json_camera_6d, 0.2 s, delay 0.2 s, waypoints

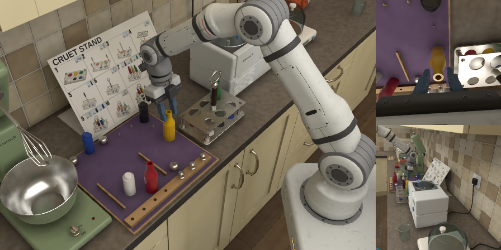R -61 -36 1303, 14 79 59, 68 -51 53, 35. Base. Camera 1011, 1 -71 -70
{"arm": {"position": [-0.061, -0.036, 1.303], "rotation": [-0.721, -0.326, 0.612, 0.678, -0.514, 0.525], "gripper": 0.035}, "base": [0.000, 0.000, 0.000]}

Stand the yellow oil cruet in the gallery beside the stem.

{"arm": {"position": [-0.061, -0.036, 1.303], "rotation": [-0.723, -0.328, 0.607, 0.676, -0.513, 0.529], "gripper": 0.014}, "base": [-0.001, 0.000, 0.000]}
